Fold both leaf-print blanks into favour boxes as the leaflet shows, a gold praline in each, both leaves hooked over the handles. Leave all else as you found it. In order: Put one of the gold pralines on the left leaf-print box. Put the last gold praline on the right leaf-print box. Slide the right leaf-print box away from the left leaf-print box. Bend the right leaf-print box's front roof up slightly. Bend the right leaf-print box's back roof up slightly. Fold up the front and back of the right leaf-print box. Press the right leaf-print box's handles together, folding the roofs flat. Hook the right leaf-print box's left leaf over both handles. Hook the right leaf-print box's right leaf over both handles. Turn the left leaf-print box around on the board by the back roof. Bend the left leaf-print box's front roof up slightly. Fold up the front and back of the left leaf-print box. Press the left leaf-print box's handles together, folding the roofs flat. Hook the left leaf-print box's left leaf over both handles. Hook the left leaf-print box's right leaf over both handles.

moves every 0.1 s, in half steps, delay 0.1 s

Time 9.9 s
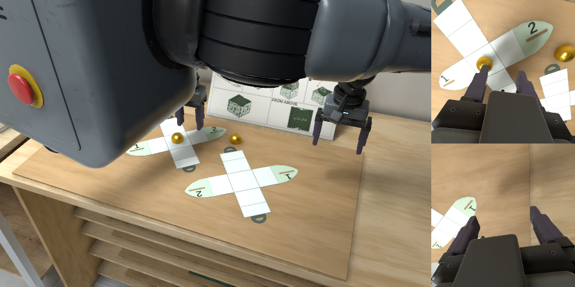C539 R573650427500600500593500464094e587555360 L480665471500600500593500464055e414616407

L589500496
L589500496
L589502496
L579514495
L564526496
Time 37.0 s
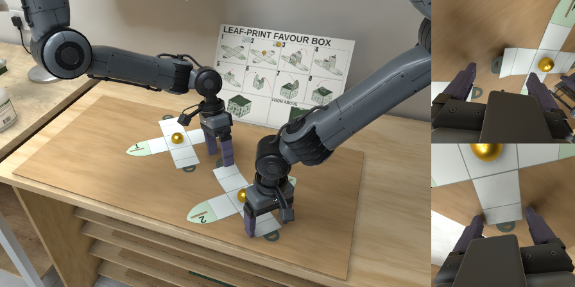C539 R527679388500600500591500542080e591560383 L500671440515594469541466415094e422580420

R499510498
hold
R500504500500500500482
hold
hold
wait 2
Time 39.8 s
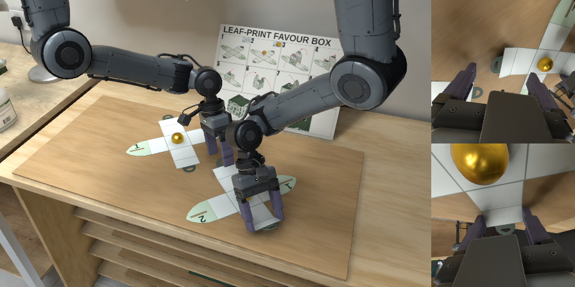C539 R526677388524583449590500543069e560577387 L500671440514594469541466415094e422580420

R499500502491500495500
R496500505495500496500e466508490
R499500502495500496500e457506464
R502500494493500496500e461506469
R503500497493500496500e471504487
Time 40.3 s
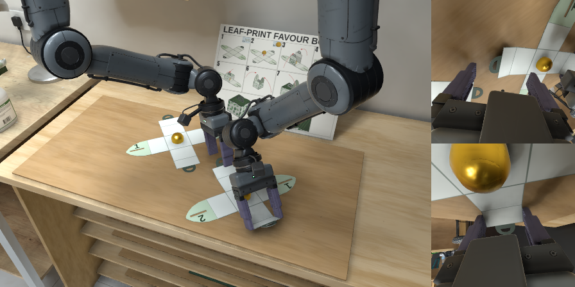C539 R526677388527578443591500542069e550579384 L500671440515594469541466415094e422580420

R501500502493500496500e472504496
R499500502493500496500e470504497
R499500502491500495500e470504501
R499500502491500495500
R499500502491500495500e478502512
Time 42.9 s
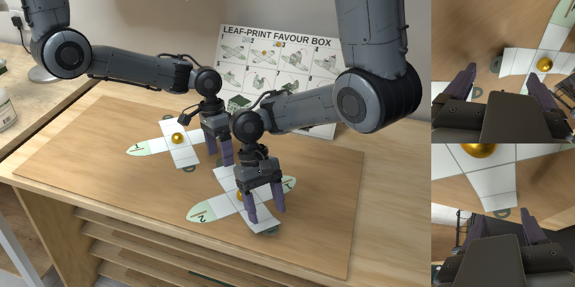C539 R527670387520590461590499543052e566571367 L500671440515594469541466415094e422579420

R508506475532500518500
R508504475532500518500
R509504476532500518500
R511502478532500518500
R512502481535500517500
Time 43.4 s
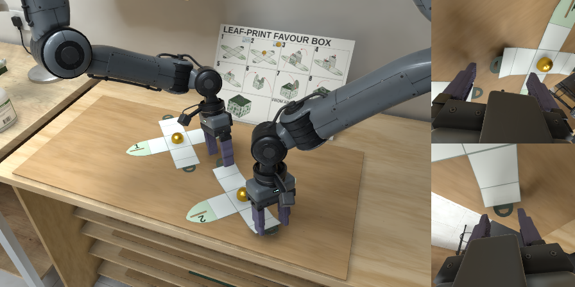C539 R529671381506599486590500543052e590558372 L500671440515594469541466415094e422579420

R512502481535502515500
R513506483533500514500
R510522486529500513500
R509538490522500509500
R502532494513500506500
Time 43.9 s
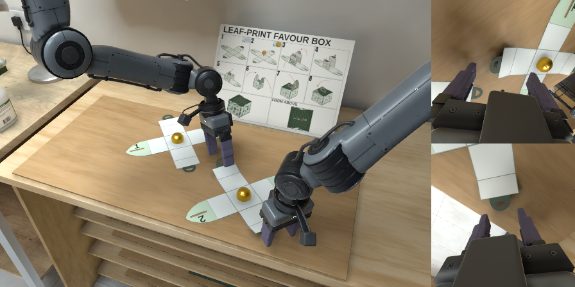C539 R532675376492598516591500542052e593554369 L500671440515594469541466415094e422579420

R501516498508500502500
hold
hold
hold
R490506518496500499500 L508514488500502500500
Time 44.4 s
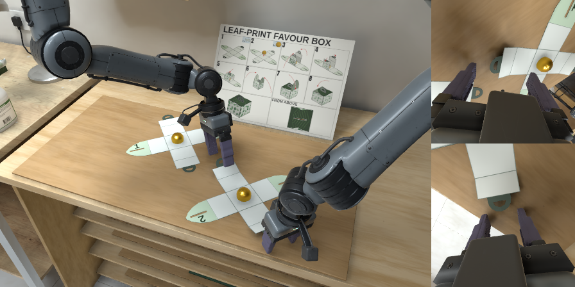C539 R532677376491598519591500542052e592555369 L500671440515594469541466415094e422579420

R484510533492500498500e496514526 L514526473
R484506533494500498500 L513516471501502498500
R490498520 L512498474
R495492511501500502500 L509482478
R497490510507500504500 L510470482
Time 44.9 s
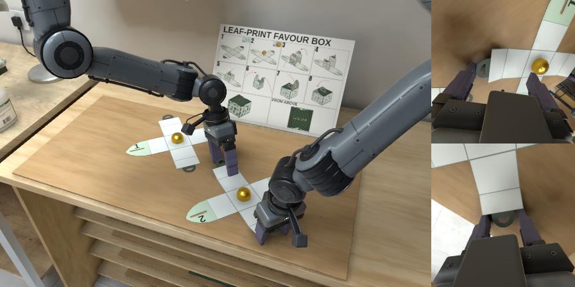C539 R529678382492598516591500542052e591557372 L503673433515594469539466415094e423580420

R497484510513500506500 L511464478505500504500
R493476508517500507500 L513460471513500506500
R493472515524500511500 L515458463509500505500
R490470520529500513500 L516458461
R488468526533500514500 L518462462496500499500
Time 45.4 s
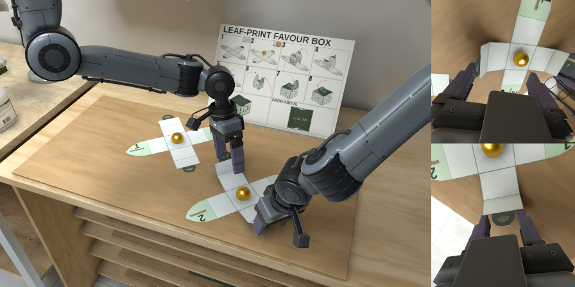C539 R527672386484594531591501543052e593555370 L507662426512596475540472413094e419579418

R486468531535500515500 L518466462493500496500
R486472533533500516500 L518472462491500495500
R484476533533502516500 L518478462490500497500
R486482531531502514500 L517484463492500498500
R485488529526500512500 L515488465493500496500
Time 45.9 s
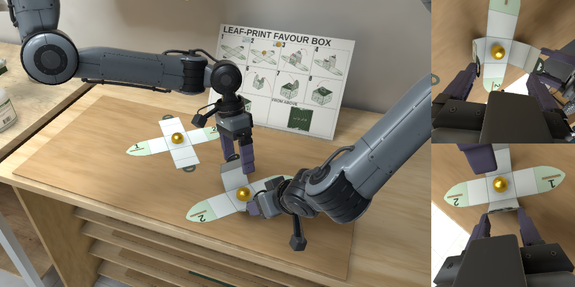C539 R523664395471574561591501542052e589556366 L512654414515594468540465415094e421577410

R489492528520500508500 L514492469
R489496524517500507500 L512498474500500500500
R494498513511500505500e488512507 L508506486511500505500
R498498506 L503512497524500511500
L499516504529500513500
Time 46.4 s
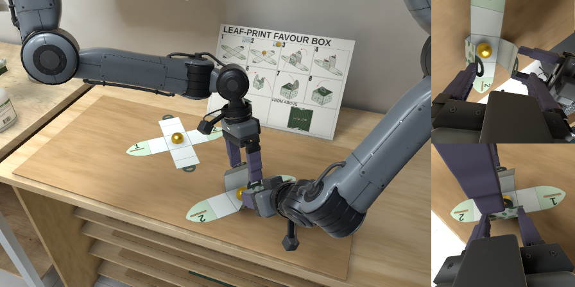C539 R521663400467564570591500542052e586560367 L515654409512596475540472413094e421579415

L497516503529500513500
L499514504529500513500
L499512504526500512500
L499508504517500507500
L499504502507500504500
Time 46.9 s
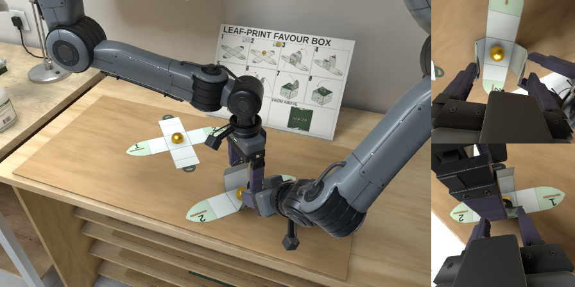C539 R521663400467564569591500542052e586560367 L514658410501600499542499409094e428580430

hold
hold
hold
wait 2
R515502471491498495500 L500500500500500500486
R532502443484496491500 L499502502500500500472
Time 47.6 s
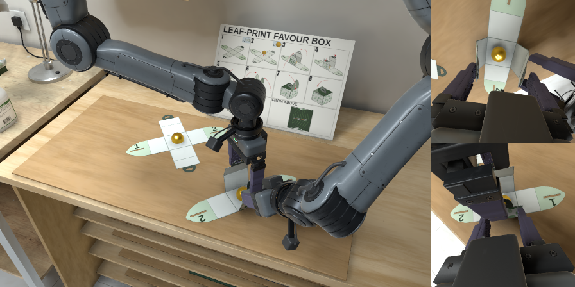C539 R521663399467565569591500542052e587559366 L514658410500600500542500409094e429580430

R540500445485492489500 L501502504
R535498467487484488500 L498502508500500500490
R533498487487480488500 L495500509500500500490
R533496495489478488500 L498500508500500500490
R531496501491478487500 L498502506500500500490
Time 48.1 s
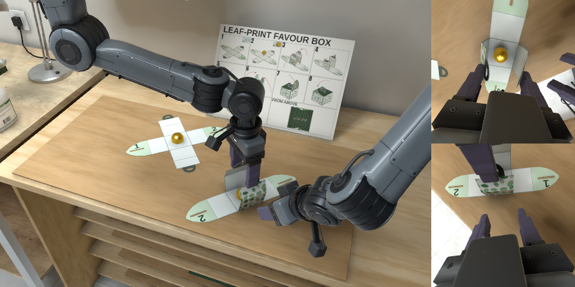C539 R531663389468577555584497554052e597549368 L514658411500600500542500409066e428580431

R529496502491478487500 L496502505500500500490
R529496502491478489500 L497502503500500500490
R528496504491476489500 L500502500500500500490
R530496503491476489500e527470523 L502500499500500500490
R529496502493480489500 L500500500500500500490
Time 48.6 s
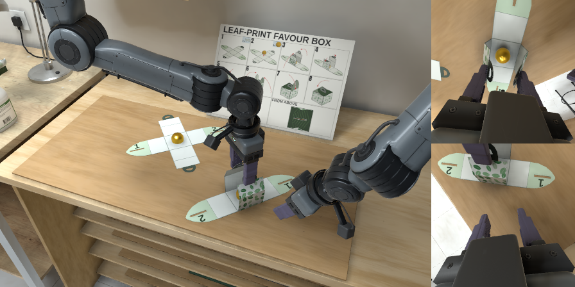C539 R539661390467585541570493571052e605541373 L514659412500600500542500409056e428580431

R518498501496488493500 L500500500500500500490
L498502499500500500490
L498500499500500500490
L500500500500500500490
L502500501500500500490
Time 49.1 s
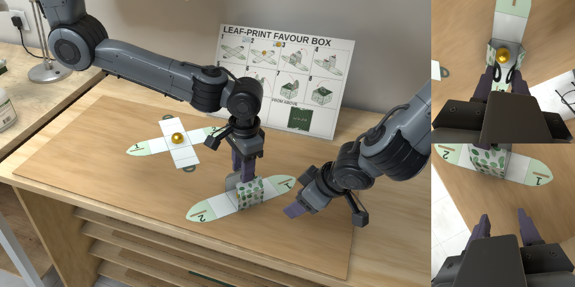C539 R542661390468587536564492576052e607538374 L513659412500600500542500409029e428580431

L500500500500500500490
L500500500500500500490
L500500500500500500492
L500500500500500500492
L500500500500500500495
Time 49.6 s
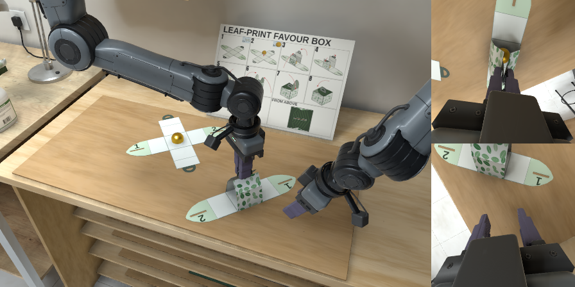C539 R542661390468587536564492576052e607539374 L514659412500600500542500409007e428580431

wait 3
L500500500
hold
hold
R509502511496488499460 L500506500
R518504522495476496460 L500510500
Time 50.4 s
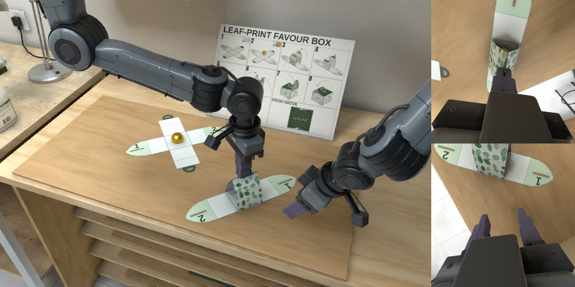C539 R542661390466588534561493579052e607538374 L514659412500600500542500409002e428580431

R524504530495472494460 L499512502
R520506525493472494500 L500514500
R522506525493472494460 L498514499
R522504525495476496500 L498512501500500500510
R514502517496486499500 L498508499500500500506
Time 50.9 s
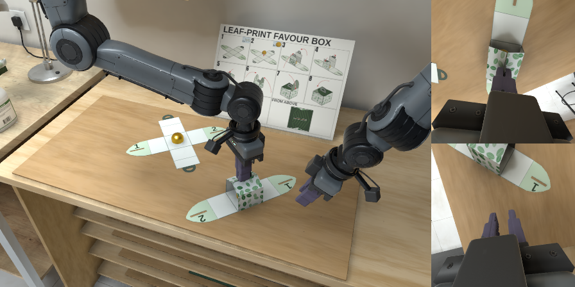C539 R548663397464591522541494591014e610534379 L514662412500600500542500409002e429580431

R505502506498492499500 L500506500
R503504509500486500500 L501508498
R510508524500478500500 L500510500501500498500
R514508531498474499500 L499510502506500487500
R512508529498474499500 L499510502511500476500
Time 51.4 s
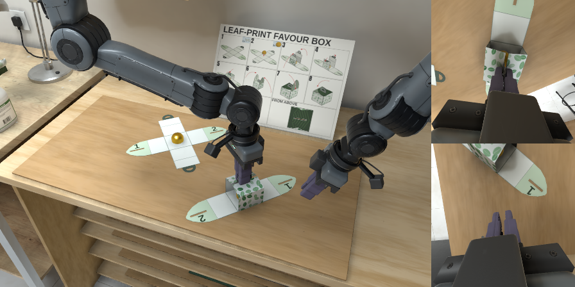C539 R551664402462591515526495597010e611533383 L514664412502600501542500409006e429580431

R510508528498474499500 L498508499513500471500
R510508528498472499500 L499504498514500469500
R512508529498472499500e500504542 L498502499514500469500
R512508531498472499500 L498500499514500469500
R513510533498474501500 L500500500514500469500
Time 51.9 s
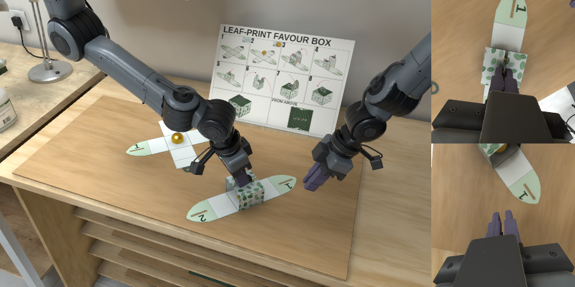C539 R554666411460592502497496600010e611534395 L513665412533593515542500409006e423580444

R510512534498474501500 L500498500516500469500e511496524
R507516540497472503500 L498498499516500469500
R504520543496474505500 L498498499514500469500
R501522551496474507500 L498498499513500471500
R500524554495474509500 L499498498513500471500e491504460
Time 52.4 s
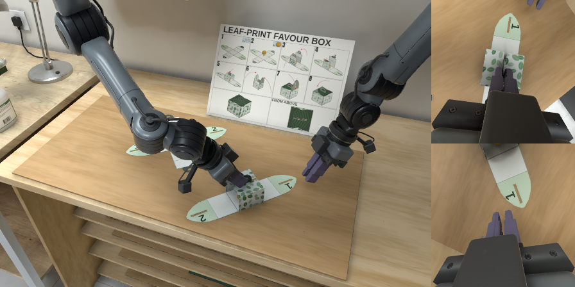C539 R556671422457590489472499596010e607539409 L513665412558577527542500409006e425580446

R500528556493476508500 L499496498514500469500e483506445
R498526549493478508500 L495498496515500471500
R497516532496486505500 L498498499510500482500e493504467
R501504511
hold
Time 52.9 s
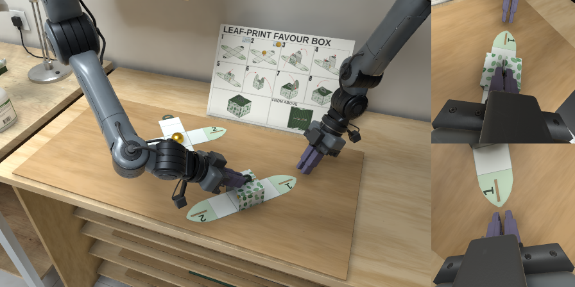C539 R556676433454586478457500591010e598545422 L512664412572561533542500409006e422581437

L500500500500500500495
hold
hold
hold
hold
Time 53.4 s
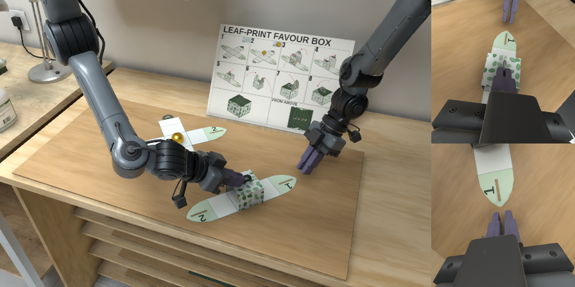C539 R556676433454586478458500591010e598544422 L512664412572561533542500409002e422581437

hold
R499504498 L497498497502500492500e494500479
R497508497 L492498493507500485500e487500461
R493510494 L488498490510500482500e487500452
R492510493 L490498493507498483500e493500454
R484506491 L495498496505500489500e496498472
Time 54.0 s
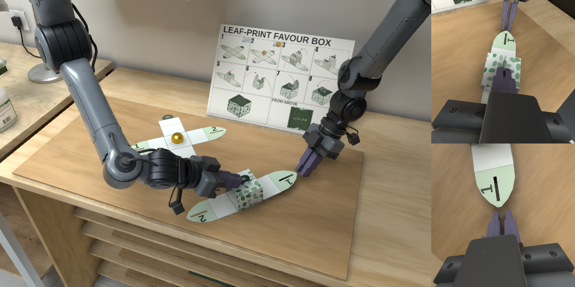C539 R554678431454586478458500591010e597546422 L511663410579550537542500409002e420580427

R474500488 L498500499501500498500
R474490488 L501502502496500507500
R485476493 L507504504493500515500
R487460494 L513504506492500519500
R480450492 L513504506493500517500
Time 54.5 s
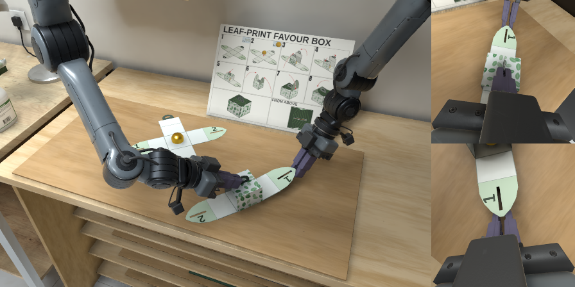C539 R549673429455586478458500591010e600543420 L512663411574557535543500409002e419581430

R471444487e528466492 L507502504495500511500
R462442482500498500503
R453448477
R445456475499500502500
R439464473498500506500
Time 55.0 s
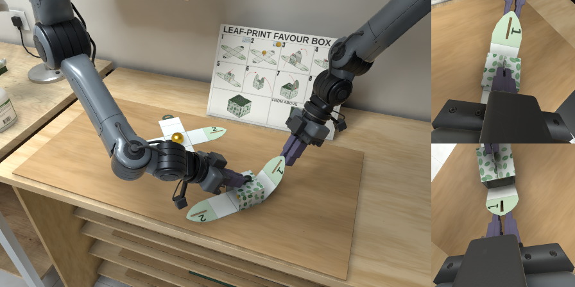C539 R540660424455587478457500590010e606537417 L513664412572561534543500410002e418581432

R436474470498500508500
R436486468496500507500
R438494471495500509500
R446504478498500508500
R458510481499500504500
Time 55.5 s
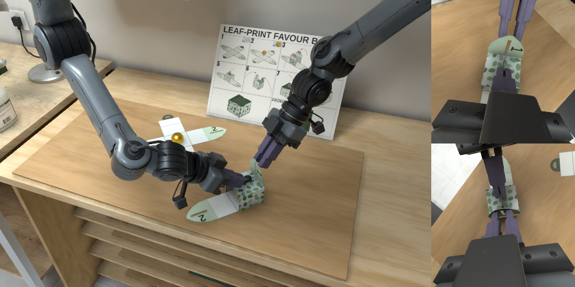C539 R521655416449582476457500590013e603541416 L513664411572561533543500409002e419581432

R474508488
R489504495499500502500
hold
R500500500
hold
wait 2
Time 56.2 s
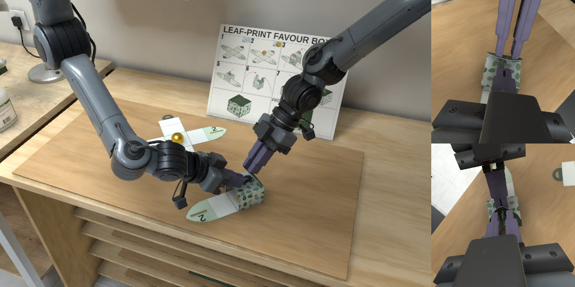C539 R518656414448582475457500590013e602543416 L513664411572561533543500409002e418581432

R494504498e495502509 L500500500498500499500
R490508497 L500500500496500499500
R489510497
R489510495
R489510495
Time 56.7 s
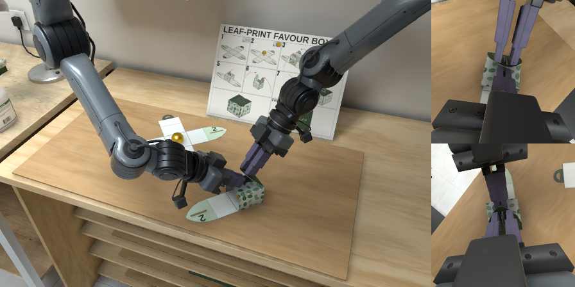C539 R515658413448582475457500590013e600545418 L512664412572561533542498409002e418581433

R489510495
hold
R498502499
hold
hold
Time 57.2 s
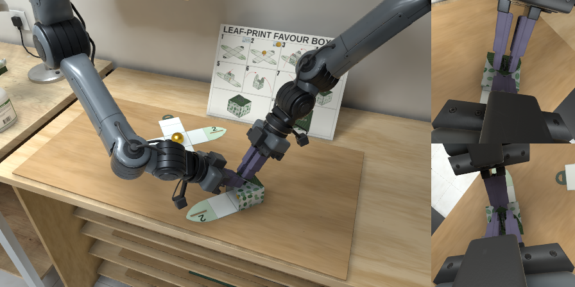C539 R514660413448582475457500590013e599546418 L513664411572561533543498410002e418581433

L500502500500500500510
L500502500500500500508
hold
hold
hold
hold
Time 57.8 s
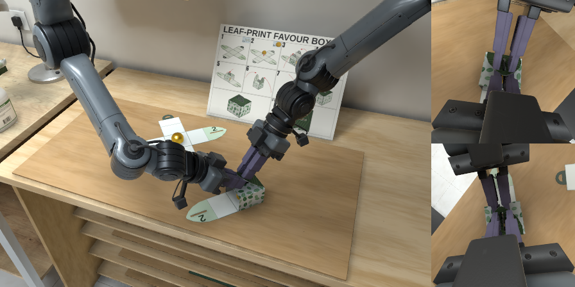C539 R514660413448582475457500590013e599546418 L513664411572561533543498410010e418581433

L494498498
R498500499 L485494493
R496504499 L474494488
R495508496 L465496483
R495510496 L456500480496500505500
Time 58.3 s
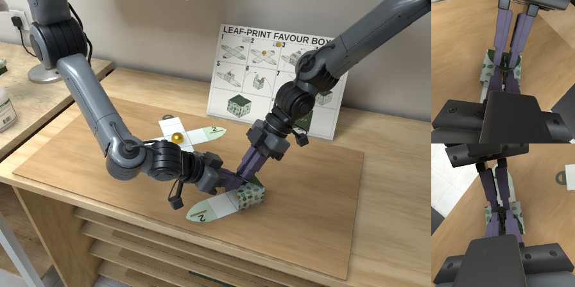C539 R514660413448582475457500590013e598547418 L509663410572561532542498410010e414581432

R495514496 L447502476493500515500e470496510
R494516498 L435502472492500520500e465496512
R496514499 L429502466489500522500e460494509
R498512499 L427504465489500524500
R500508500 L429504466489500524500
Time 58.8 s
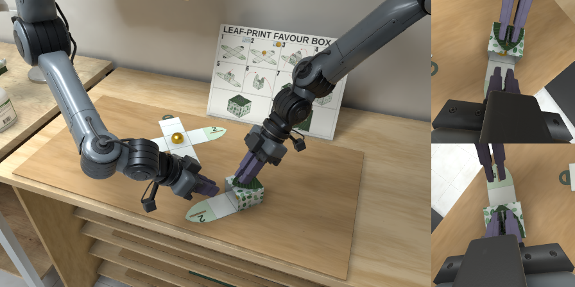C539 R512663412448582475457500590013e596549418 L494663403563572528543498410010e406580434

R502504501496500505500 L436508470492500520500
R507500504491500516500 L445518475495500515500
R513498506488500526500 L453526477497500511500
R517496507488500528500 L454528480497502510500
R515494507488500526500 L461532484498502508500e496500493
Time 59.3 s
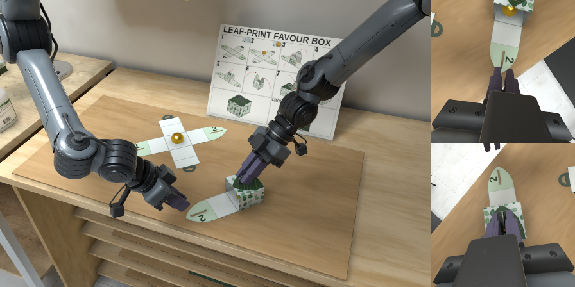C539 R514664413437572470457500590013e596549419 L476668394549585522543499410010e398578431

R512494508488500526500 L478538491498500506500e509502490
R511494505490500520500 L493534496e512502489
R506496502495500511500 L499520498499500502500
L498510499
R500500500
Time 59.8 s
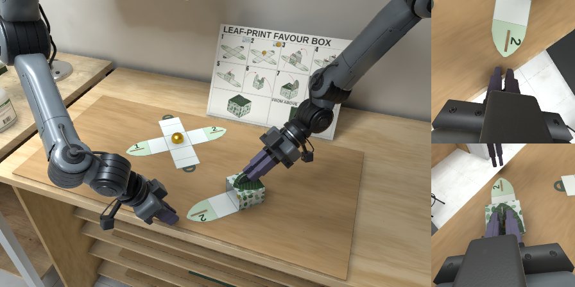C539 R517662414426557465457500590013e594551420 L471675392546587521542500409010e399578429

hold
hold
hold
R504504501500502500497 L509502505
R505510504500502500487 L516502509
R506508502 L515502507
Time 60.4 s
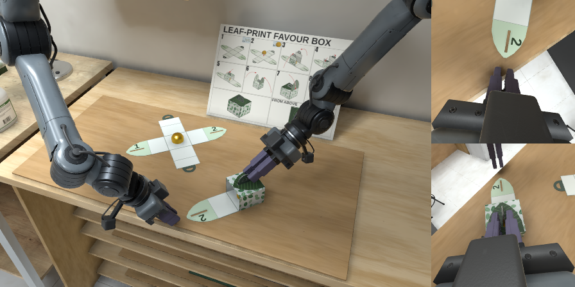C539 R517663414426557465458500591013e594551420 L472676393545587521542500409010e400578430

hold
hold
hold
hold
R500502500499500502500
R504502501496500507500 L502504501
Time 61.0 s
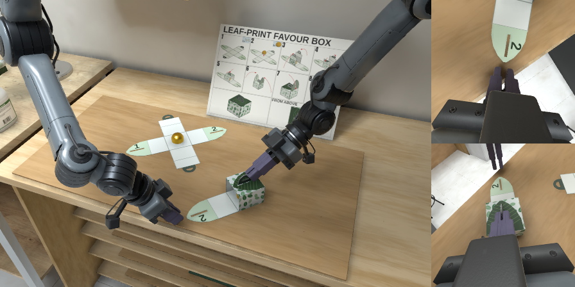C539 R518663414425556465458500591002e593551420 L474676393545587521542500409010e400578430

R507500504493500515500 L505508504
R511498505493500517500 L507508504
R511498505493500517500 L509508505
L518506510
L527500514
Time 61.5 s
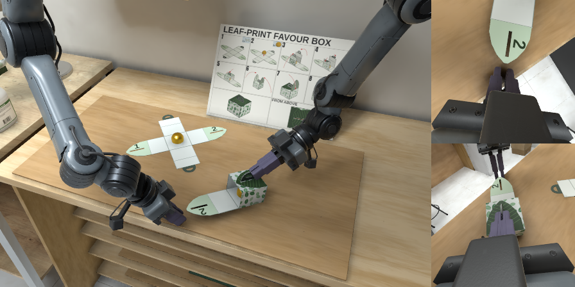C539 R520663416418544462458500591002e589554422 L476678395545587521542500409010e402579430

R497502497504498493500 L524488511
R493504496506498487500 L515474505
R490504493508500481500 L515460505e496500520
R489504495508500481500 L520450510e499502523
R493504496505500489500 L529444515e502500521
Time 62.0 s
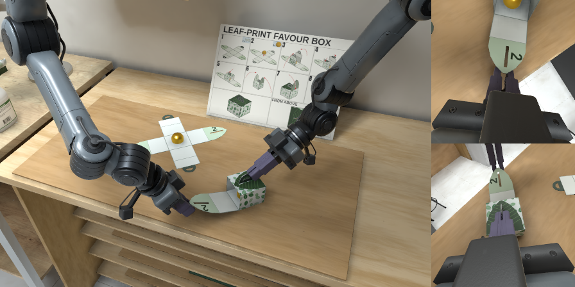C539 R518663415425556464457501590002e593552421 L482670398545587521542500409010e403579434

L537444517500500500504e507500519
L547448523e516502517
L555454525e523504515
L562464529503500497500e529504513
L564474530504500493500e533504510
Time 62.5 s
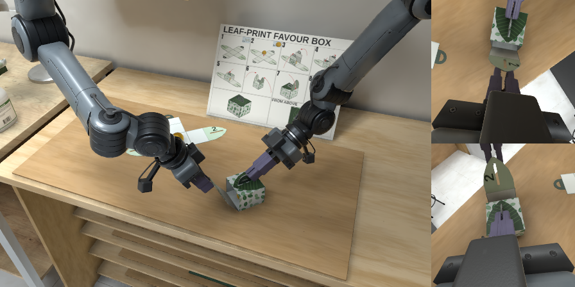C539 R518663414426557465457500590002e593551420 L495656404546586521542500409014e407579439

L567484528505500491500e533504508
L562494529503500490500e531504507
L553504524502500494500
L540510520501500496500
L524508509
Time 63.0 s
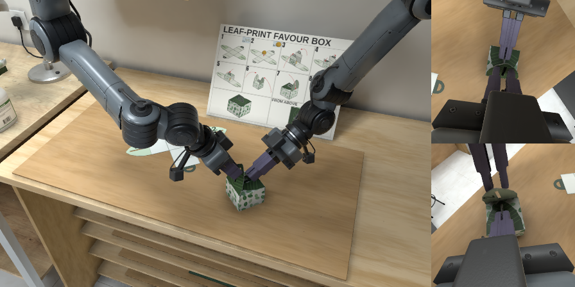C539 R518663414426557465457500590002e593551420 L510655411551583524542500409014e414580440

L511504505501500498500
hold
hold
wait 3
L499502498
hold
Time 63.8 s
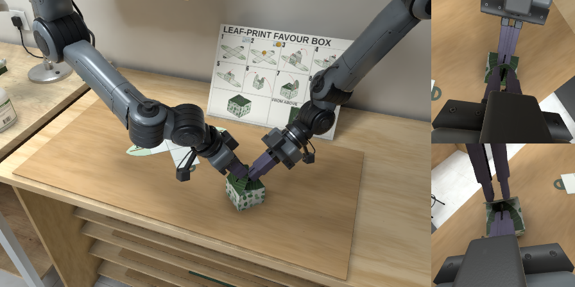C539 R518663414426557465457500590002e593551420 L513656412552582524542500409014e416580440

hold
hold
R500502500508500502500 L504502501
R501504498515500507500 L510506503
L511510503
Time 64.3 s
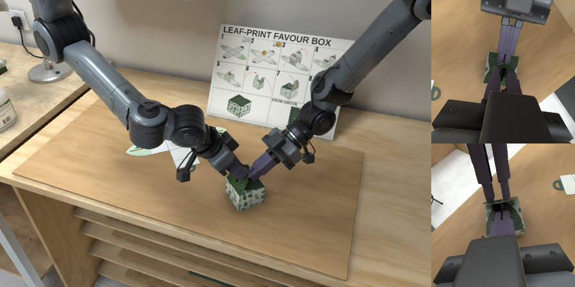C539 R518663414425557467457497590002e594551420 L513656412552582524542500409014e416580440

L511510505
L508512507
L509510505
L506506502
hold
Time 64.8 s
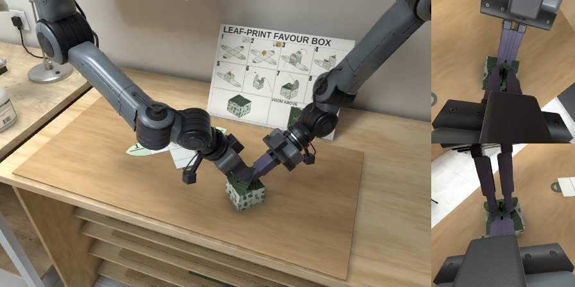C539 R518663414424557468458494590002e594551418 L516659413552582524542500409014e418580439

hold
R500504500502500501510
R500504500502500501508
hold
hold
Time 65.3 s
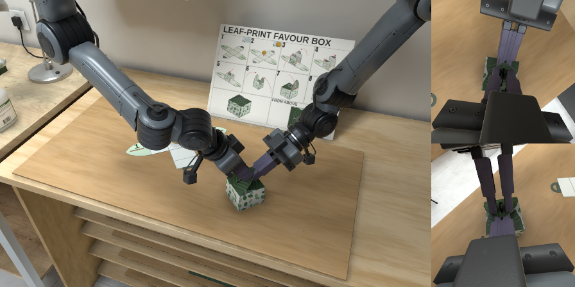C539 R518663415424556469458493590009e594551418 L516659413552582524542500409014e418580439

R503502497
R510500501 L502500501
R521496506
R531496514 L506504502
R538498520501500498500 L506510502
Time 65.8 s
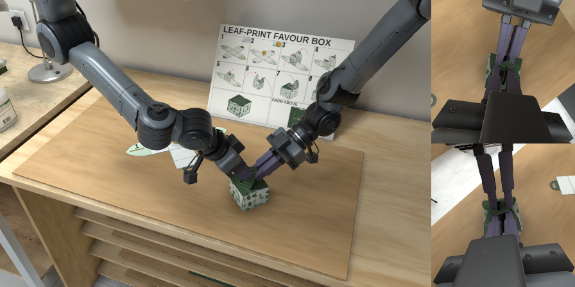C539 R522663416424557469458493590010e596550418 L516660413552582524542500409014e419581439

R549500523505500491500 L504514501
R558502528510500482500 L504514501
R568502531511500478500 L504514501
R571502534509500476500e524464505 L502514501
R571504534509500476500e522468503 L502510501
